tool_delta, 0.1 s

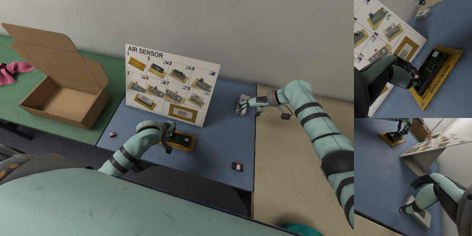R 330 606 384, 0 100 0, -92 0 39, 59, tips 13 4 105, 20 76 106, 5 76 105. L -32 636 290, 0 100 0, -51 0 -86, 5, tips 12 -29 104, 19 -48 106, 5 -46 105. Base. Head 16 59. Camera 682, 0 86 51, 100 0 0

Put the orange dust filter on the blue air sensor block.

R500500500500500500500t500500500i500500500m500500500 L500500502500500500495t502488496i499509497m500503499 B500500500 E500500
